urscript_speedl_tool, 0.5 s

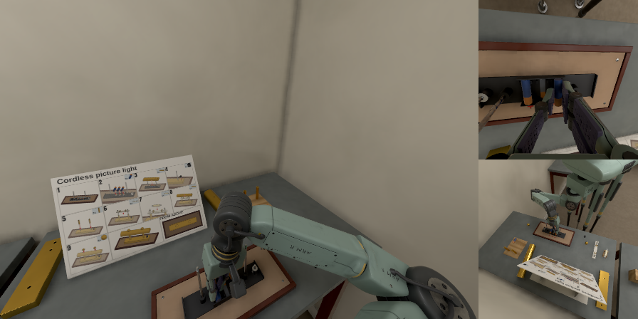R -59 466 239, -20 98 1, -87 -17 -46, 13. Base. Camera 517, 0 41 91, 100 0 0

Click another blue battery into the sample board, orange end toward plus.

speedl(in_tool([-0.004, -0.004, 0.014, 0.00, 0.16, 0.03]), a=5)
rq_move(247)
set_base([0.000, 0.000, 0.000])
